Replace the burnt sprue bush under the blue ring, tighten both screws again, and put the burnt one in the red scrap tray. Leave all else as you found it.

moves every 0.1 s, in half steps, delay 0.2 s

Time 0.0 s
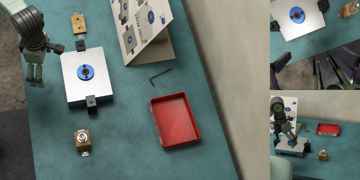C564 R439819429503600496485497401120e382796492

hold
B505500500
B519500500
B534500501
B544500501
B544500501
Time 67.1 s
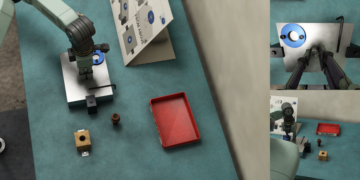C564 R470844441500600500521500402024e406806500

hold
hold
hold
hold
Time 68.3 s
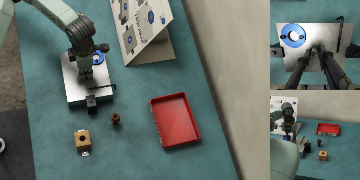C564 R470844441500600500521500402029e406806500

hold
hold
R500496500500500500507
R500484500
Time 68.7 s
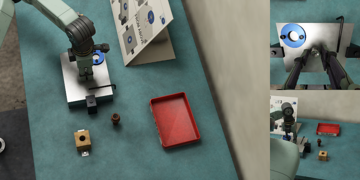C564 R470844441500600500521500402036e406806500

R501470503500500500518
R505460509
R513462521500500500520
R522480540e490486498
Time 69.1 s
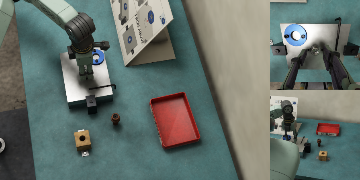C564 R471838442500600500521500402054e406804499

R529496554500500500515e479478497
R527502553e485488500
R522500545500500500507
R515502531
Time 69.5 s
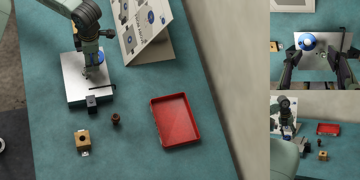C564 R477835453500600500521500402076e403800499

R510502517
hold
hold
R500500500
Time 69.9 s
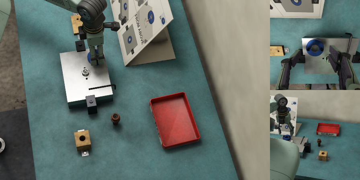C564 R479836457500600499521500402078e403801499

hold
hold
R500514500500500500496
R501528498500500500492
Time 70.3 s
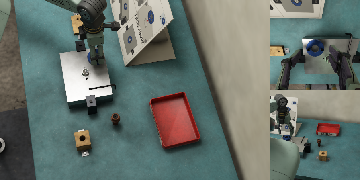C564 R479836457500600500521500402078e403801499

R502536501
R500534500
R500524500
R500512500
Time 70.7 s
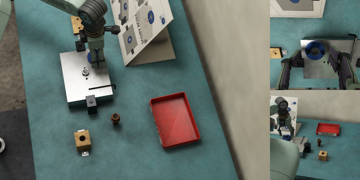C564 R479842456500600500521500402075e403805500

R500504500
hold
R500500500500500500479
hold
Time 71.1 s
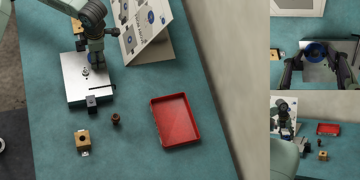C564 R479844456500600500521500402069e403805501

hold
hold
hold
hold
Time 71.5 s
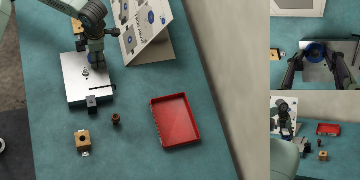C564 R479844456500600500521500402059e403805501

hold
R500498500
R500496500
hold
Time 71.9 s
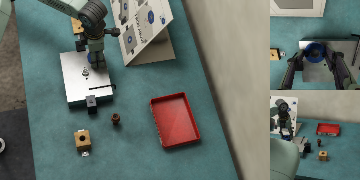C564 R479844456500600500521500402059e403805501

R500496500
hold
hold
hold
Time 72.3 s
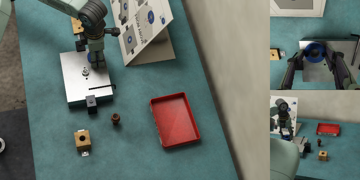C564 R479844456500600500521500402059e403805501

R500496500
R500484500
R499472497
R490466483
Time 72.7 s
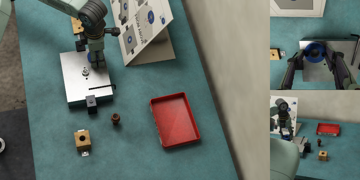C564 R479842457500600500521500402059e403804500

R481468463
R466482439
R459498425
R468508444
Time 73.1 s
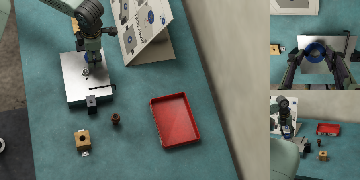C564 R473837447500600500521500402059e403800499

R485512474
R497510492
R501508498
R500510500
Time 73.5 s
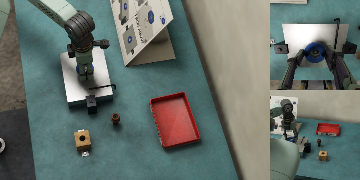C564 R470839441500600500521500402059e404799498

R500510500
R499506502
hold
hold
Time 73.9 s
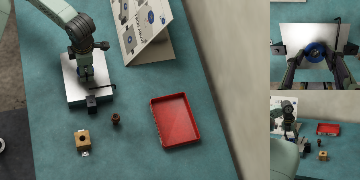C564 R470841441500600500521500402059e403800498

hold
R501506498
R501514498
R500514500
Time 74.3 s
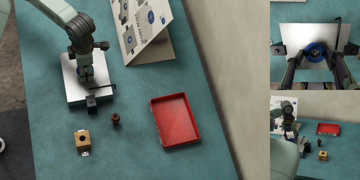C564 R470841441500600500521500402059e403800499

R500510500
R500508500
hold
R500502500
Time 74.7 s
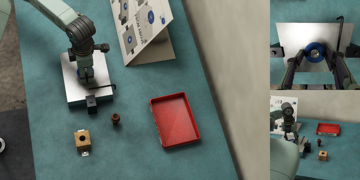C564 R470844441500600500521500402059e404801499

hold
hold
R500498500
hold
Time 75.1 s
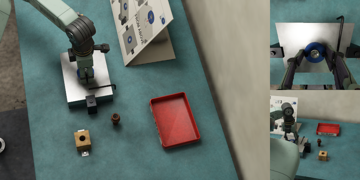C564 R470844441500600500521500402059e404801499

hold
hold
R500500500500500500511
hold
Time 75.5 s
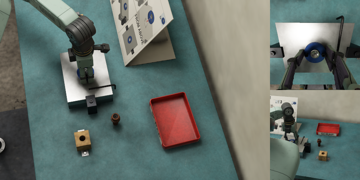C564 R470844441500600500521500402059e404801499

hold
hold
hold
R500486500
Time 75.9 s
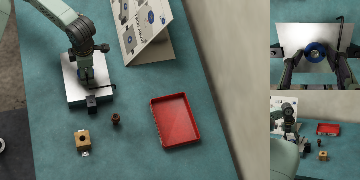C564 R470844441500600500521500402070e404801499

R500468500500500500493
R509460491
R521458481500500500479
R538472469
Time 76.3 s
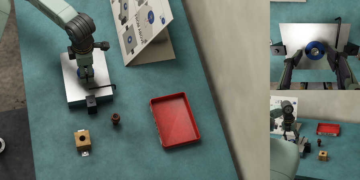C564 R472837440500600500521500402062e404799498

R551492459500500500482
R551502459
R545502463501500498492
R534500473501500498500
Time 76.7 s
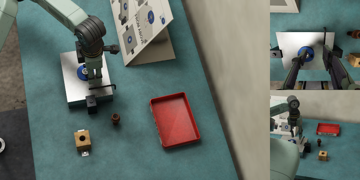C564 R481835432499600500521500402040e416794491

R521502483
R510502491
R503500497
hold
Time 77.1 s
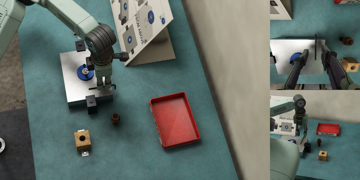C564 R486835428500600500521500402036e421793488

hold
hold
hold
R500514500500500500491
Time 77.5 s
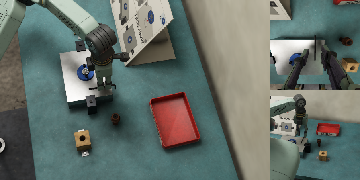C564 R486835428500600500521500402036e421793488

R502526501500500500482
R502532501
R503528499
R501524498
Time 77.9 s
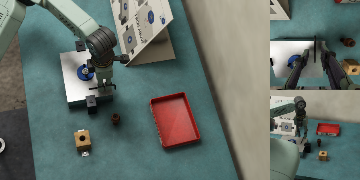C564 R486840428500600500521500402025e421795489

R500520500
R499514502
R500510500
hold
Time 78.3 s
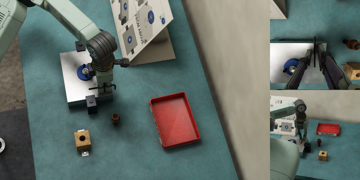C564 R487844428500600500521500402018e422797489

hold
R500504500500500500491
R500504500500500500491
R500504500500500500491
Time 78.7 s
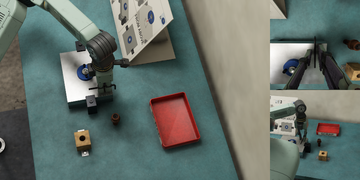C564 R487844428500600500521500402016e422797490

R502504501500500500494
R500502500500500500492
hold
hold
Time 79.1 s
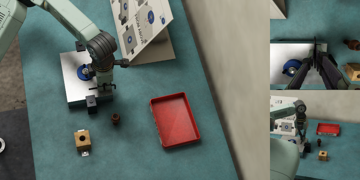C564 R487845428500600500521500402005e422797490

hold
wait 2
R500486500
R500470500
R500452500
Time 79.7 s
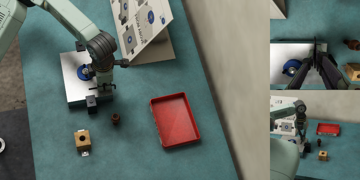C564 R487844428500600500521500402004e422797489

R497444501
R481450503
R457464507500496500500
R429480512500494500500
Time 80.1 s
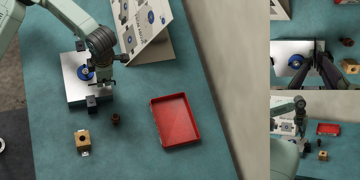C564 R486834428500600500521500402004e420792488

R410490515499492502500e433502532
R410496515499492502500e434508530
R423500512501494503500
R447500507501496503500
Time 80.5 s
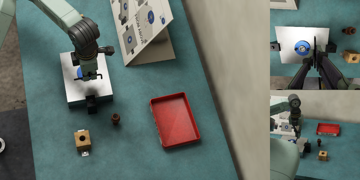C564 R467830431501600500527500404004e406792494

R467500505
R486500502
hold
hold
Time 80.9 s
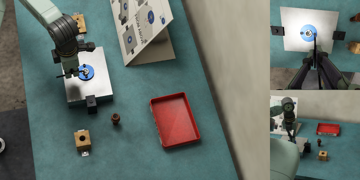C564 R459830432501600501528500404004e400792496

R506502501497498501500
R510504502
R512504503498498499500
R510504502
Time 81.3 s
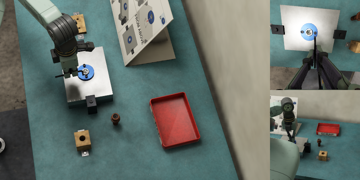C564 R460830432500600499529499404004e400793496

R506504501
R504506500
R502506501
R500506500
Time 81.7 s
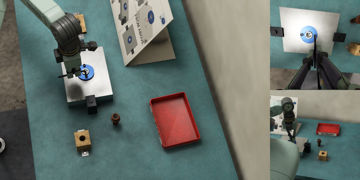C564 R462831433500600499530499404004e401793496

R497506503498506499500
R498506505498512499500
R497506507500522500500
R498504510501530503500
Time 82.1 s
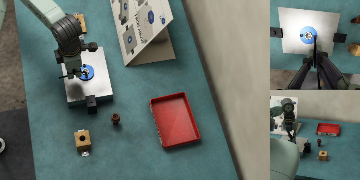C564 R462832433501600498525498403004e400795497

R499502513501536503500
R499502513499538502500
R499502506500518500500
R499502497500496500500
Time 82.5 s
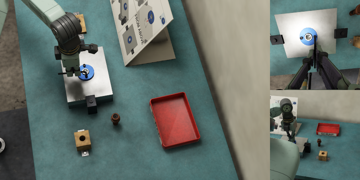C564 R462833435500600498504498400004e402800499

hold
hold
hold
R500502500499500502520
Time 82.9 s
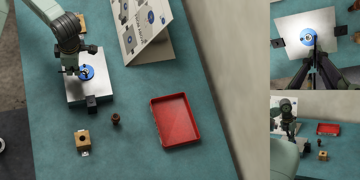C564 R461833435501600498502498400004e402800499

hold
hold
R500500500
hold
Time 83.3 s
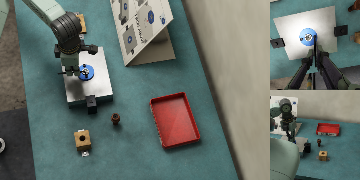C564 R461833435500600498502498400020e402800499

hold
R500492500502500501500
R500482500
R499480488503500499489
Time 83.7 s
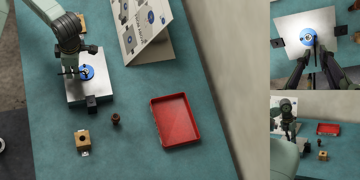C564 R461832436500600499502499400026e402799499

R497490466
R501502452502500501481
R507512450
R508526462
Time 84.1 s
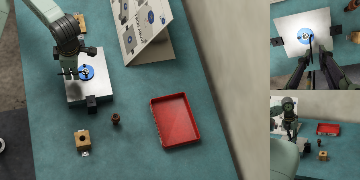C564 R461830429500600500502500400014e406795496

R505542483
R502538496
R499520502
hold
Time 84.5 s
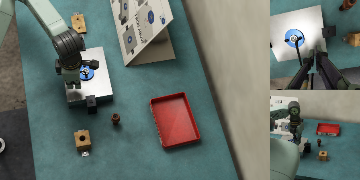C564 R463837424499600501502501400004e410796495

hold
hold
R486500518
R474500543
R483498578498496499500e442538533
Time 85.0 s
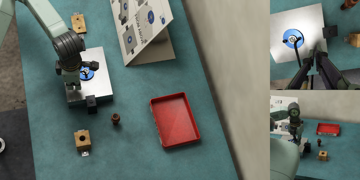C564 R462838425500600500502500400004e407797496

R504500605500494500500
R548500595500492500500
R586500567502490501500
R605502514502490501500
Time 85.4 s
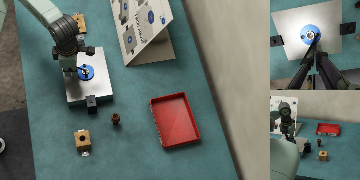C564 R463838445500600499506499400004e398804502

R604502463503490499500
R574500417503490499500
R529500390503490499500
R473498392502488496500
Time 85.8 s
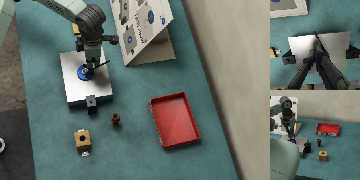C564 R482838443499600499513500401004e415800494

R426498415499488497500e494480493
R397498466498490499500e454494521
R390500517500490500500e417506540
R414500567500488500500e400524548
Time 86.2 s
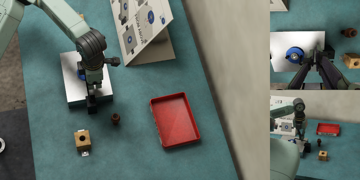C564 R474838423500600500521500402004e415796492

R456500599499488502500
R510500607498490504500
R558500591499490502500
R596502551501490503500
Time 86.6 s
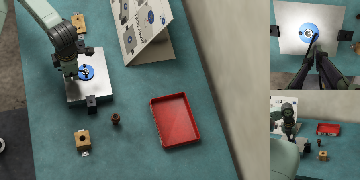C564 R460838442501600500530499405004e397802501

R613502502502490501500
R598500447503490499500
R561500407503488499500
R506498391502488496500
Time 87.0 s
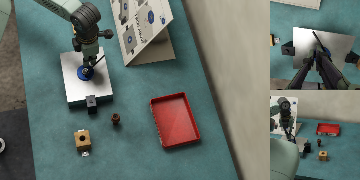C564 R481838443499600499537500407004e412800496

R458498396501490498500e523476477
R415498436501490498500
R391500478498490499500
R397500535498488499500
